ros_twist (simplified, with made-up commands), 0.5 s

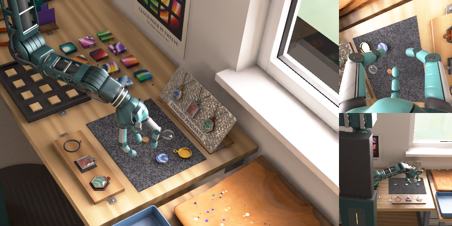R 321 -365 71, 20 -30 -93, -76 56 -34, 56, tips 0 -36 152, 31 18 152, -32 18 152. Base. Camera -185 -1383 1300, 36 62 -69, 90 -44 7

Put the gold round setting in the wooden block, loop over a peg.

twist: {linear: {x: 0.229, y: -0.051, z: -0.010}, angular: {x: -0.05, y: -0.02, z: 0.34}}
gripper: {position: 0.056}
thumb: {thumb_x: 0.000, thumb_y: 0.000, thumb_z: 0.000}
index: {index_x: 0.000, index_y: 0.000, index_z: 0.000}
middle: {middle_x: 0.000, middle_y: 0.000, middle_z: 0.000}
cmd_vel: {linear: {x: 0.000, y: 0.000}, angular: {z: 0.000}}
